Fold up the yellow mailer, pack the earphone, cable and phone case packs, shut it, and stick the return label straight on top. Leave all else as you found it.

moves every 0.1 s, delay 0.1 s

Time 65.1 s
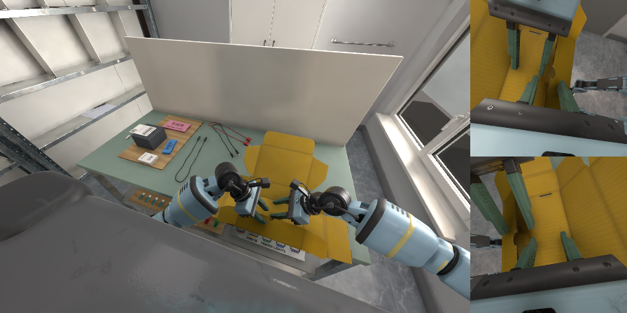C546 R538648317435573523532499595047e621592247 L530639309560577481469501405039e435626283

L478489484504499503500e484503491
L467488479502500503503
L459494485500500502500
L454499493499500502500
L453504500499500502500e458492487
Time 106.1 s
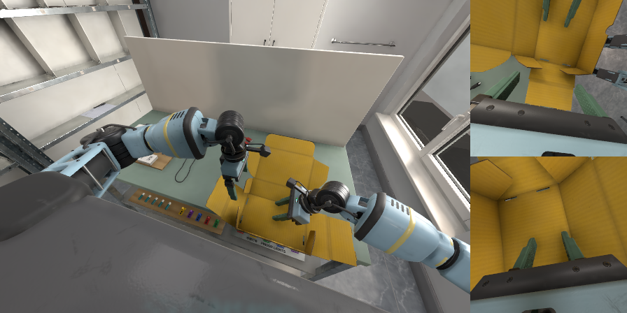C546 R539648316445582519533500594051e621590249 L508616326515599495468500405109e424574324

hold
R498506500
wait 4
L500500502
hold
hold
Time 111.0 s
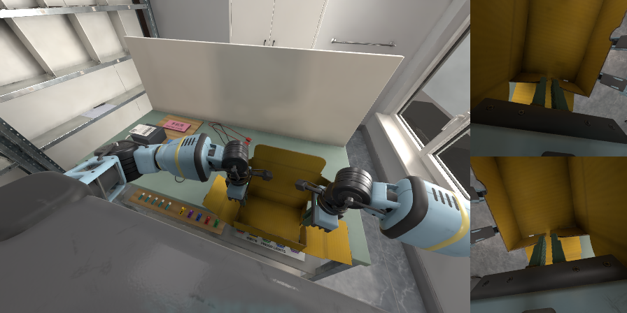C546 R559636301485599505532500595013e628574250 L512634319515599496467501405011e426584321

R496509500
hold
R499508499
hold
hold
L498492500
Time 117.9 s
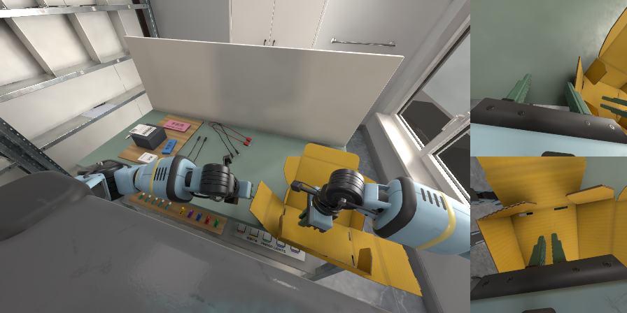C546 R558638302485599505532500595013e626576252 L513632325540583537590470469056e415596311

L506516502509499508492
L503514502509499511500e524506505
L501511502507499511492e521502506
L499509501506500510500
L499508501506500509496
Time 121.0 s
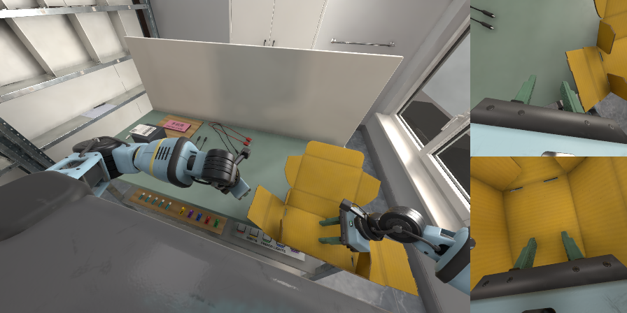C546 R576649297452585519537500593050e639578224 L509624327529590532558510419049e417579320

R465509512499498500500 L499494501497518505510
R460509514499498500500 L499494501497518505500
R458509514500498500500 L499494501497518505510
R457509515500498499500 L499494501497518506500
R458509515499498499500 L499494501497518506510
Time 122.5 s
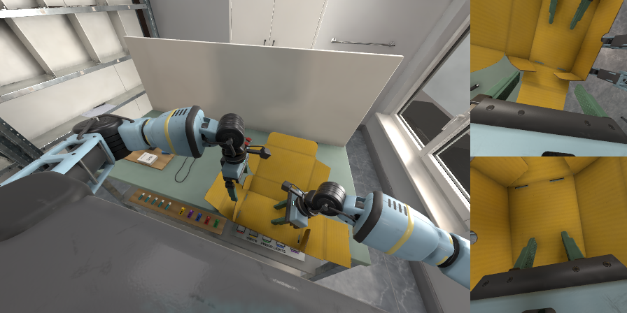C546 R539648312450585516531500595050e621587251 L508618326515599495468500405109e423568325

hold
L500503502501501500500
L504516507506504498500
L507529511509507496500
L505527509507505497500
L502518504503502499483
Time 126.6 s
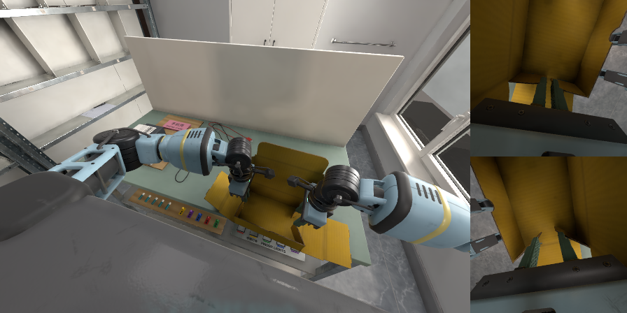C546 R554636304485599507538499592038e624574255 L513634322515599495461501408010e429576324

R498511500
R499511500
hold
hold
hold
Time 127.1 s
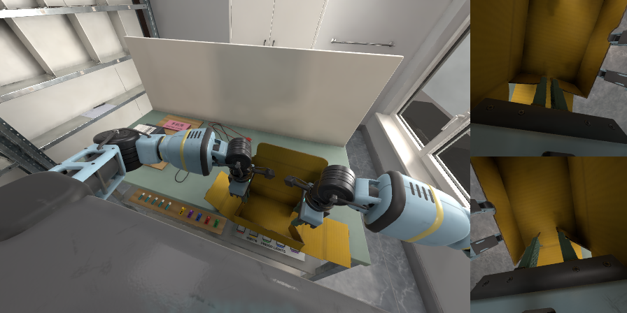C546 R553637304485599507538499592038e623574256 L514634322515599495461501408010e429576324

hold
hold
L498493499
L496481498499499500506
L487473499498495494500
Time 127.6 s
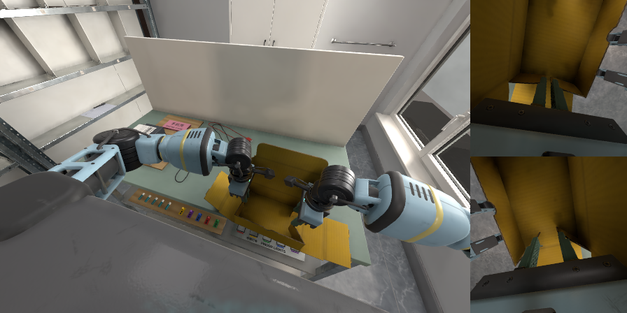C546 R552637304485599507538499592037e623575256 L513632321514599494461500408013e428575324

L478470499497490489505
L475469503497488486500e449487487
L478468508497488486504
L480467512497488487500
L482467515497488486504
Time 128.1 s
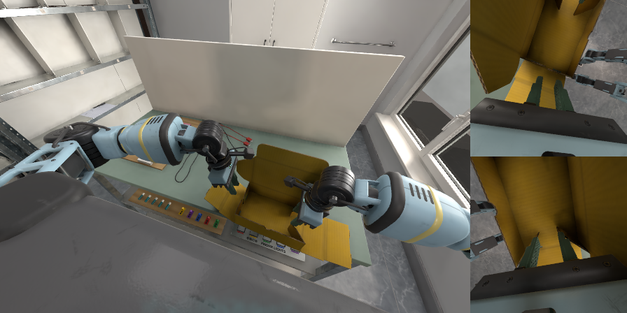C546 R553637304485599508538498592037e623574256 L502614323537593495480503402024e403568317

L487469518497488486500
L494471521498488487504
L507477526498488487500
L518484527497489487500
L515492517498493492500
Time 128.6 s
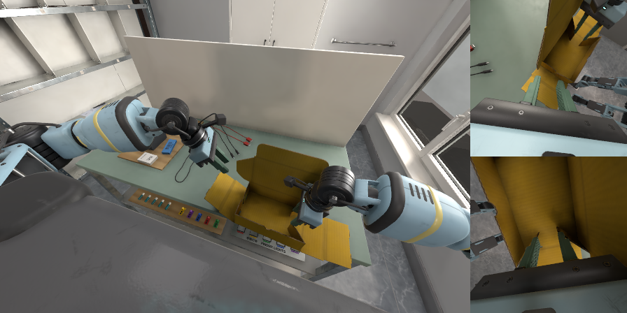C546 R553637304485599508538498592037e624575256 L498599333558582502501501400032e393565311

L505498506
hold
L500501500
L503503500500500500496
L512514502500502500500
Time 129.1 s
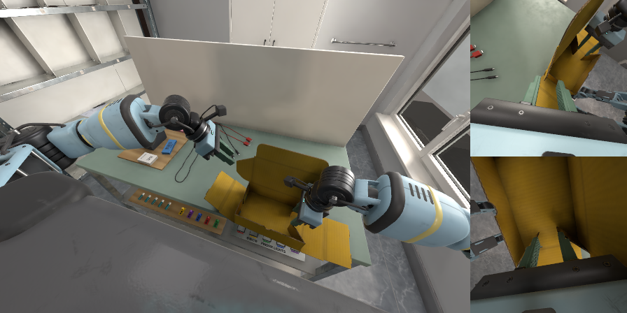C546 R552637304485599508538498592037e623575256 L501597337563577504507499400032e394566312

L521526504499503500495
L522527503499502500495
L517521501500501500496
L510512500e508502503
Le503498502
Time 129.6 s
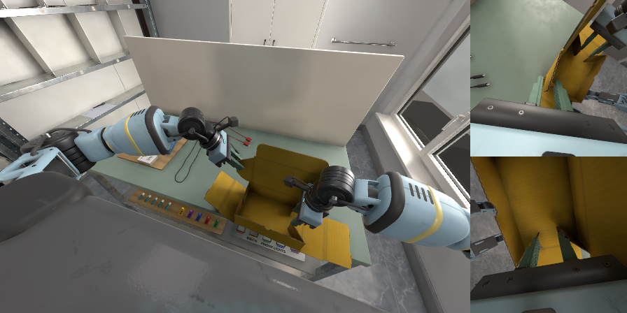C546 R552637304485599508538498592037e623574256 L510608338564577501504498400022e402572315

hold
L500502499500500501495
L500500500500500500500
L500500500500500500495
hold
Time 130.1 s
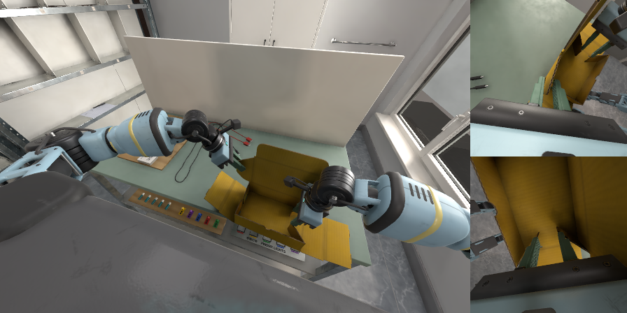C546 R552637304485599508538498592037e623575256 L511609338563577501504499400012e402572315

L501500500500500500496
hold
L501501500499500500497
hold
L499501502500501500500
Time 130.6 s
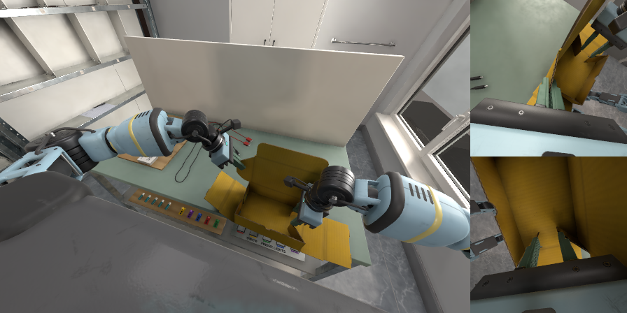C546 R552637305485599508538498592037e623575256 L511608338564577501504498400003e402572316

L500501504500507500500
L500501506500515500500
L500501507499518500500
L501501507499519500500
L501501507500519499500
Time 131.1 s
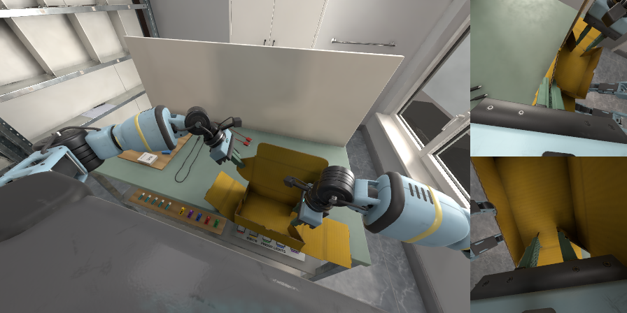C546 R552637304485599508538498592037e623575256 L511608340562577487482498402002e407573318

L501501507500519499500
L502501507500518499500
L502501507500518499500
L503501506500519499500
L503501506500519499500
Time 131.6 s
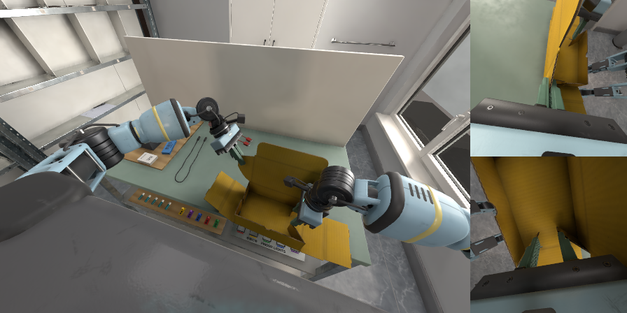C546 R552637304485599508538498592037e623575256 L512608344554577465448498414002e419574322

L504501506500518500500
L504501506500518500500
L504501505500518499500
L504501504500516500506
L501500502501504500500
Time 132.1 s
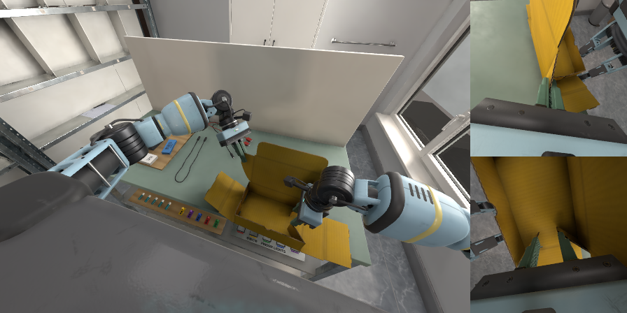C546 R552637304485599508538498592037e623575256 L514609346539576448422498438004e435572326

L498500499501491500517
L494497499500485500500
L492491502500484501511
L485481507501484501500
L480474509501484500500
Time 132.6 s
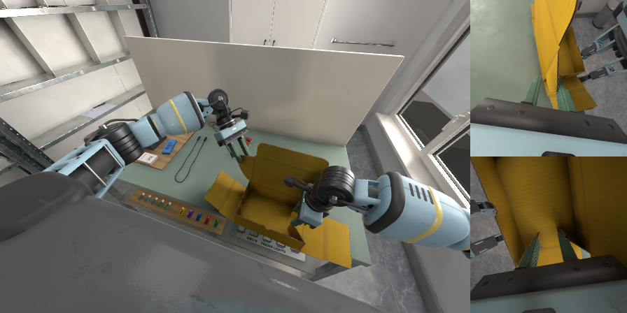C546 R553637304485599508538498592037e624575256 L512607346546576455432498426032e426572324

L486482506500490500500
L495494502
hold
hold
L506511491502493499494
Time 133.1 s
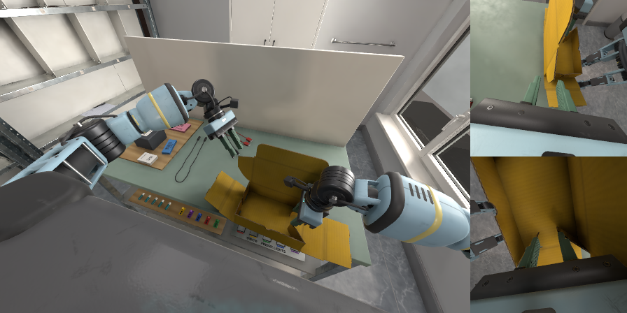C546 R552637304485599508538498592037e623575256 L506599349552577463444498417032e417569323

L511521483503486499500
L512522484502490499494
L512516491501496499494e499505498
L508510496
hold
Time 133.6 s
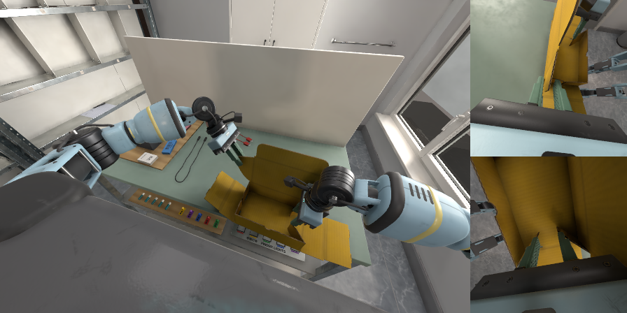C546 R552637304485599508538498592037e623575256 L511608342558577473456501410020e412573320

L501501500
L501501501500500500494
hold
L500500501500500500495
L500500500
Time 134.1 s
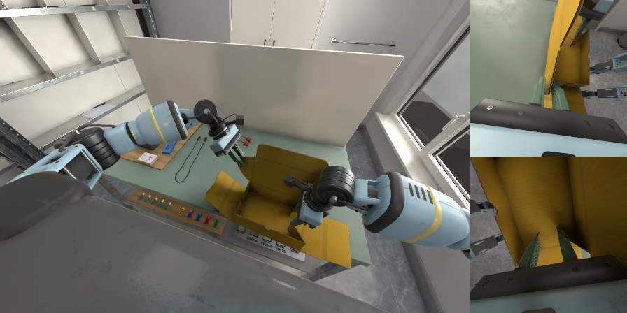C546 R552637305485599508538498592037e623575256 L512609342558577473456502410014e413573320

L500500500500500500497
hold
L501501502499501501497
L503501506494505503500
L505502510490508504500
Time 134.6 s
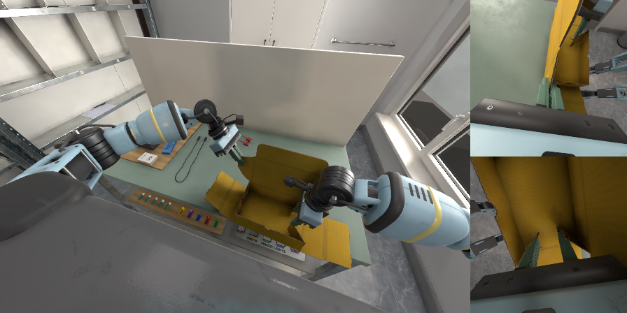C546 R552637305485599508538498592037e623575256 L512609343558577472456501410002e413573320

L506502511489509504504
L506502511489508504500
L505503510489508504500
L505503509490508503500
L505503508490507503500
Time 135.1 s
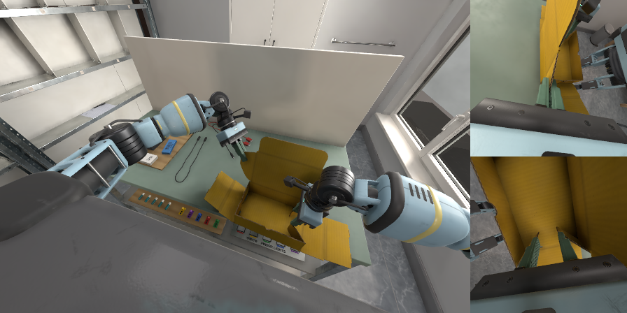C546 R552637305485599508538498592037e623575256 L514610349545571446441478422002e435573326

L504503507492505502510
L502501502498501501505
L498499497504496500509
L494496495508492499500
L491490496510491498527
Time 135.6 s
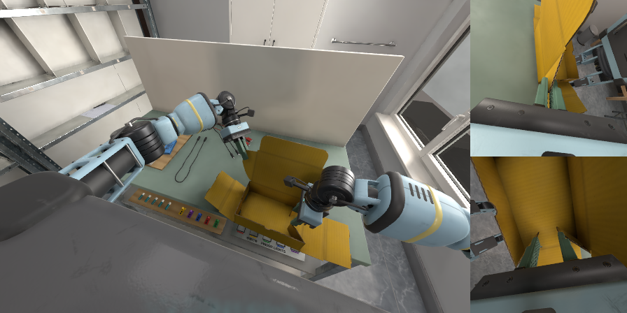C546 R552637305485599508538498592037e623574256 L515610350542569441439473425005e439572326

L483478502511491498500
L478471507509491498500
L485480506505495499500
hold
L501500500500500500500
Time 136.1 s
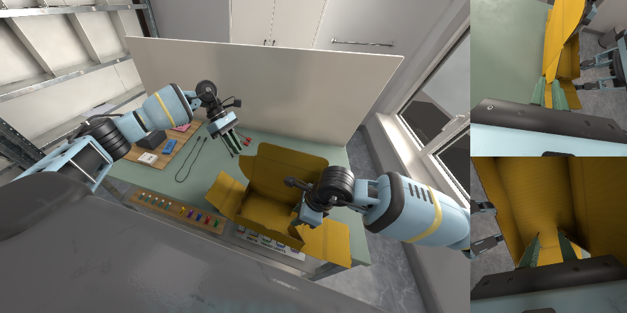C546 R553637305485599508538498592037e624575256 L507600350552575459450488414029e420569324

hold
hold
hold
L491500500496493501497
L482500500493486501494
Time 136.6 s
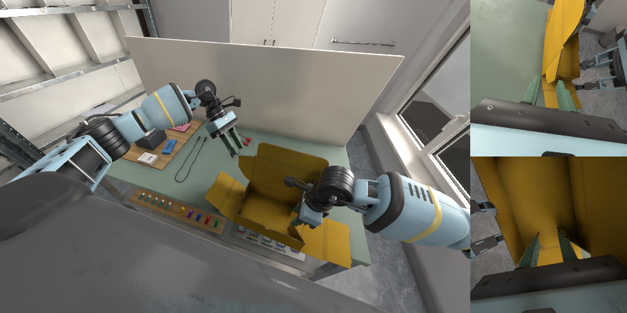C546 R552637304485599508538499592037e623575256 L507600350552575460450488414032e420569324

L478501499492484501500
R501507498498500499505 L479502498492484501500
L480505497492484502500
R502506498498500500507 L481509496491485502495
R502505498 L483512494491485502500
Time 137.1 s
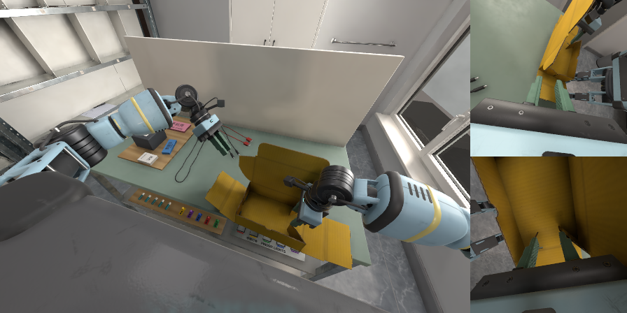C546 R552637304485599507538499592046e623575256 L495602349562571466480472406021e402570316

R502505499499500499500 L485514494492484502500
L486515493492484501500
R501504499 L486516493492484501495e477498484
L486515493492485502500
L486515493492485502497
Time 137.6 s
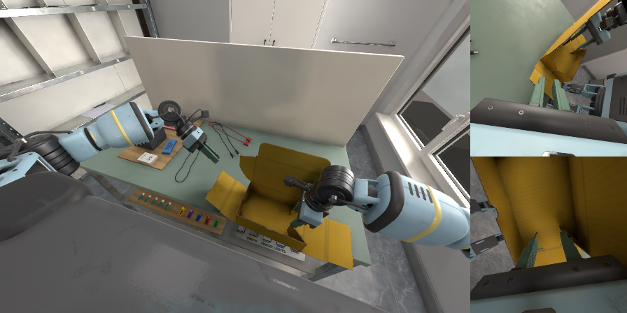C546 R552637304485599507538499592045e623574256 L487609346569568474506458409016e392571309

L487516493492484501500
L487517493492484502500
L488518494492485502500
L490519495492485502496
L492520496492484502500
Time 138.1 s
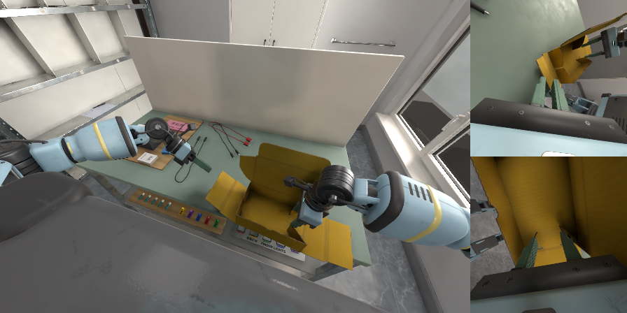C546 R552637304485599507538499592046e623574256 L480617342573566484533446423013e382570300

L494520497492484501500
L497522498492484501500
L500523498492484502500
L504521498492484502500
L508520497492484502492
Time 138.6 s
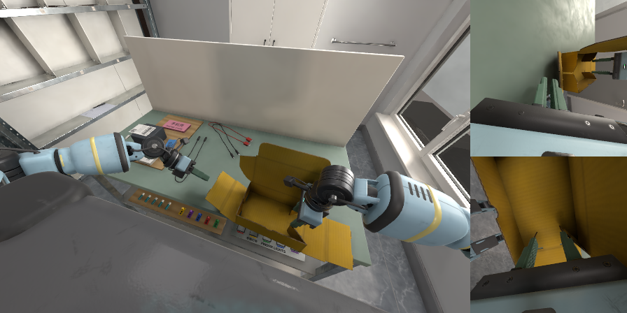C546 R552637304485599507538499592046e623574256 L477629340574567496554436446009e379570296

L513517495492484502500
L515512494493485502500
L510506496496491501500
L503502499498497500500
hold
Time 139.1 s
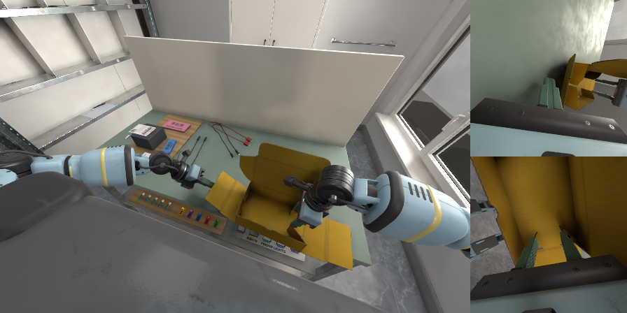C546 R552637304485599507538499592046e623574256 L483636338573568506567432470000e381573297

hold
R501505499 L509497497
L518492493501500501500
L521482492502500504500e509494511
L523472492503500507500
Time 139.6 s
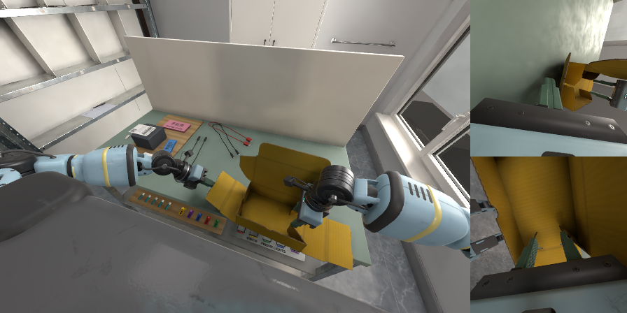C546 R552637304485599507538499592046e623574256 L488634336572569506568433471000e383572300

L525470491504500510500
L528476489504499511500
L530480489505499512500
L530484489506500513500
L519491493504500508500
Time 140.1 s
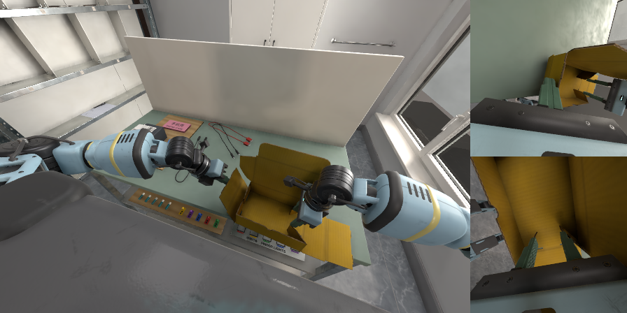C546 R553637305485599507538499592046e623575256 L502621330556582513580450466000e398571313

hold
R501505499
hold
hold
L508499499503500505518
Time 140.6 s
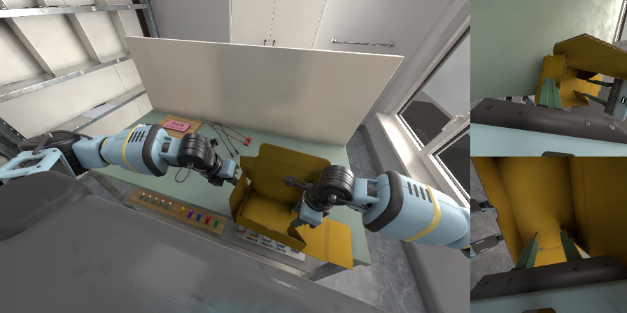C546 R553637305485599507538499592046e623575256 L505619329553584515582455465000e400572314

L515499497506500510539
L521503496508500511500e538500519
L521509497508499509540
L516516499507498504530
L511520500505498499522
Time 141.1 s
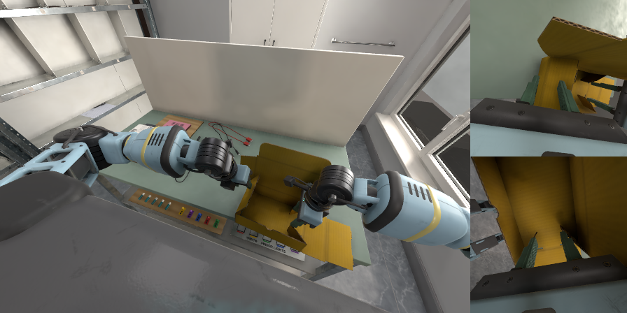C546 R553637304485599507538499592046e623574256 L512621327540588524588471461044e414572321

R500505499 L506523502503499495500
L504525504504498494492
L504523504506498497500
L505519503508498502492
L504520502509498508492e522509503
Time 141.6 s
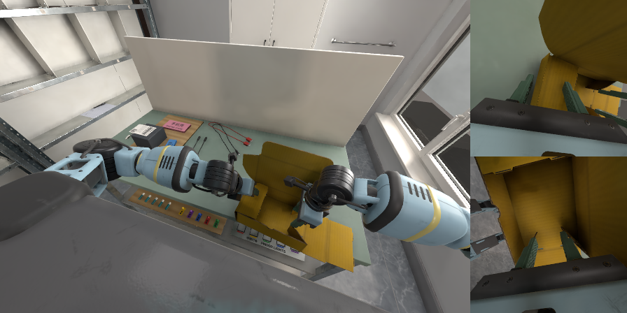C546 R553637304485599506538500592046e623575256 L517631328545583534587469461059e417581319

L504521503510499512492
L501514504509499512492
L498511503507499511492
L497510502506500510493
L498509502506500509492
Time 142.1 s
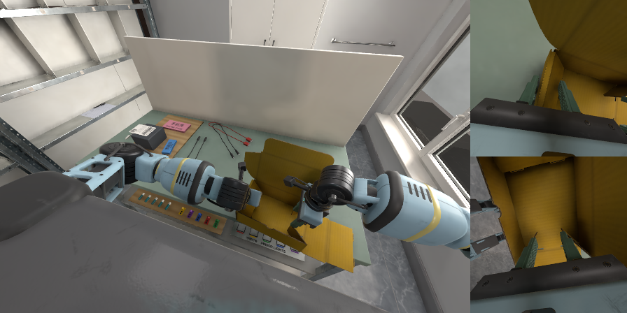C546 R553637304485599506538500592046e623575256 L518639329528582549591493460036e430585321

L496506503505500508492
L495502503503500507492
L495499503500499502492
L495498503498499497492
L495497503
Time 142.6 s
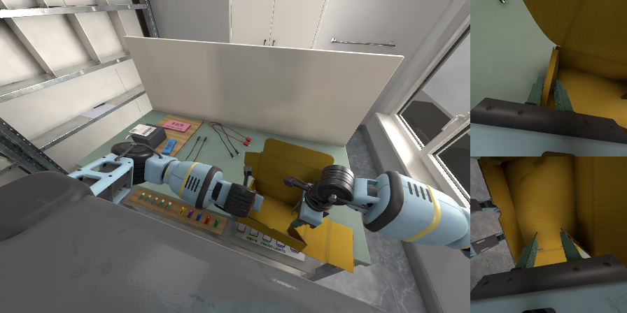C546 R552637304485599506538500592046e623574256 L517641330522582553591502460018e431585321

L496497503500500499493
hold
L499499502500499501496
hold
hold
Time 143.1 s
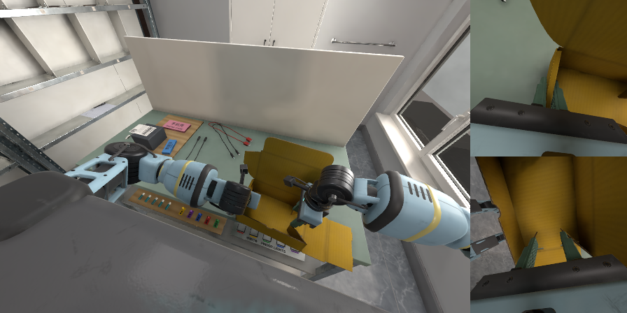C546 R552637305485599507538500592045e623574256 L516640330524582552591500459010e429585321

R501503499 L501509506500501501500
R501498499 L504517509500502501500
R501489498 L502520507500501502500
R503481498499500500497 L499524505500499502500e504507498
R513479493 L498521503
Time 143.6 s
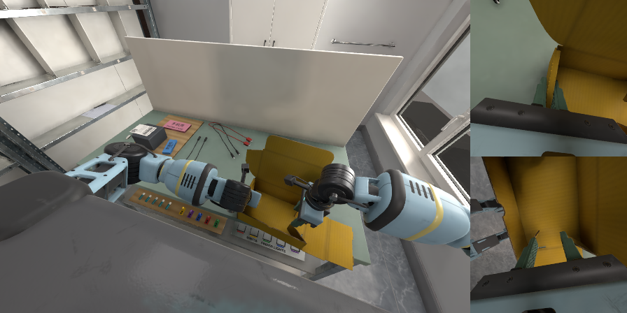C546 R553634304486599506538500592046e624572257 L518642333527581552589499455010e429585321

R523482485500500500497 L498519503
R518490489 L498511503
R506497498500500500497 L499504504
L499502504
R499499502500499500497
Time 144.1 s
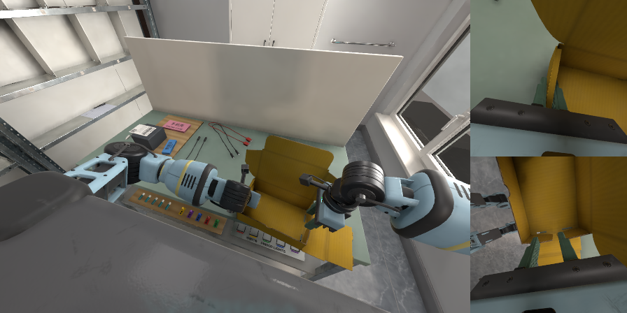C546 R559628299485599506539500592038e629569250 L517643332526582551589499455009e429585321

hold
R500500499500500500497
hold
R500501500
L499502500
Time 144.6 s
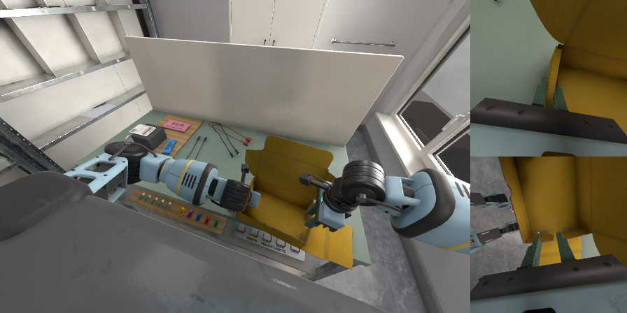C546 R559627299485599506538500592032e629569250 L517643332526582551590500456009e429585321

L496501497501497501500
R500501499499501501497 L492501493501495501500
R503503495499507504500 L490501491501495500500
R505505490500513508496 L490501491501495500500
R506506487500515510500 L491501491501494501500
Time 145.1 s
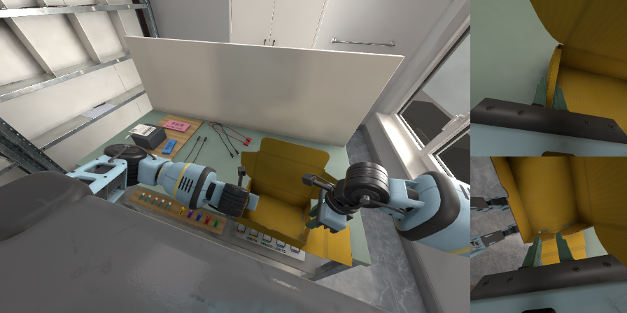C546 R560628297482598507545502589025e631570248 L514643329522582553592499462009e428586320

R505506487499516510500 L491501491501494501500
R504506487499516510500 L491501491501495501500
R503506487499516510497 L490501491501495501500e500502499
R504506486500516510500 L490501491501495501500e501502500
R504507486500516510497 L491500492501496501517
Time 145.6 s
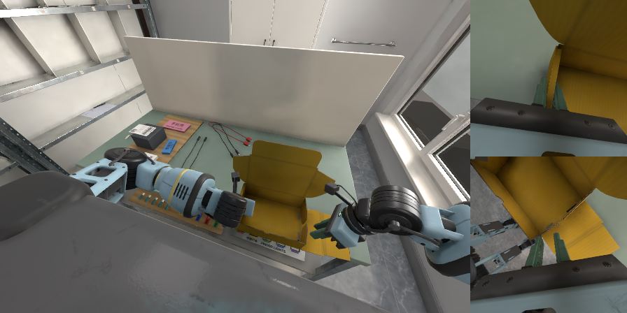C546 R563631289465593515570515570022e638573229 L508643324516582555596499473009e427589318

R503507487499515510500 L495497495500497501500
R503506488499515510496 L499490498500500501512
R503507487499516510500e506496472 L500478499497504501500
R503508487500516510500 L501468497495507502500
R503509488500516510500 L506466494494509502500
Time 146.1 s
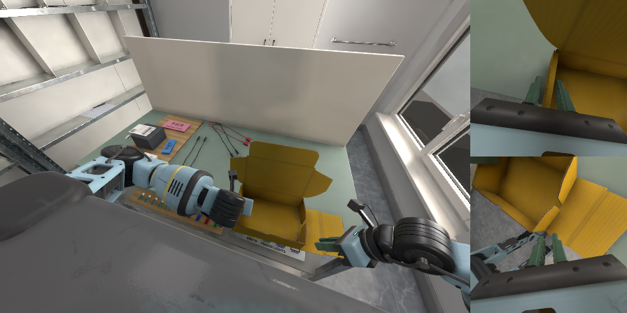C546 R564634283455586524583529548015e641573216 L507636322516584553596500472028e427587319

R502511488499516510497 L512472491493510503514
R502511490499516510500 L525485489494511503500
R502512491499515509497 L535502489495512503512e531497505
R502513492499515509500 L535518489495512503500e529504502
R501513493500516510500 L529528491495513502512e522509498
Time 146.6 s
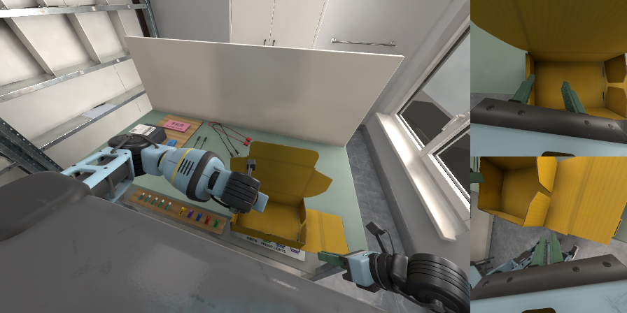C546 R565640277449578538586546522007e642573203 L519628317520589540588501452054e434580323

R501514494500516510500 L522536492495513502500
R500514496500516510497 L516537494496512502500
R500515498499516510500 L509530496497507501500
R500515500499516510500 L502520499
R499515501500516509500 L499514500500501500500
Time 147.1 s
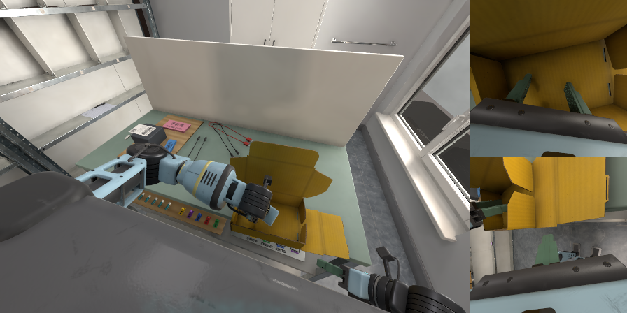C546 R565647274449568552578562496000e641576195 L528645313523593529577500437066e442586321

R499514502500515509500 L499510500
R500509501500510506500 L499508500
R501503501
hold
hold
